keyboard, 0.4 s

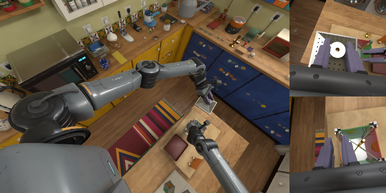R 361 784 157, 43 75 51, 76 0 -65, 20. L 421 649 275, 58 64 -50, -65 0 -76, 31. Base. Camera 958, 0 90 43, 100 0 0

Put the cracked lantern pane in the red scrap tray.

R> f2 L> x31
